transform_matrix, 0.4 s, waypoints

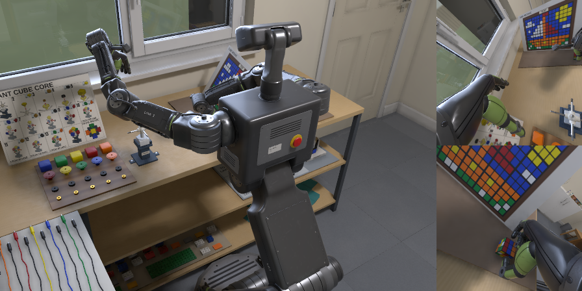R 501 -120 32, 1 1 -100, -5 -100 -1, 29, tips 16 16 107, 16 77 108, 7 43 74, -10 40 66, -22 39 60. L 652 255 338, 0 -1 -100, -67 74 -1, 96, tips 15 12 123, 21 -106 124, 4 -106 125, -13 -107 122, -28 -104 102. Base. Camera -831 734 1086, 69 -44 -58, -52 -85 3
right matrix: 0.999 -0.051 0.009 0.501 -0.051 -0.999 0.008 -0.120 0.009 -0.009 -1.000 0.032; gripper: 0.029; thumb: 0.016 0.016 0.107; index: 0.016 0.077 0.108; middle: 0.007 0.043 0.074; ring: -0.010 0.040 0.066; little: -0.022 0.039 0.060
left matrix: -0.738 -0.674 0.003 0.652 -0.674 0.738 -0.009 0.255 0.004 -0.009 -1.000 0.338; gripper: 0.096; thumb: 0.015 0.012 0.123; index: 0.021 -0.106 0.124; middle: 0.004 -0.106 0.125; ring: -0.013 -0.107 0.122; little: -0.028 -0.104 0.102
base: 0.000 0.000 0.000

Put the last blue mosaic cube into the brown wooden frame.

right matrix: 0.999 -0.051 0.009 0.501 -0.051 -0.999 0.009 -0.120 0.009 -0.009 -1.000 0.032; gripper: 0.003; thumb: 0.017 0.026 0.107; index: 0.017 0.068 0.107; ring: -0.010 0.040 0.065; little: -0.021 0.039 0.060
left matrix: -0.738 -0.674 0.003 0.652 -0.674 0.738 -0.009 0.256 0.004 -0.009 -1.000 0.338
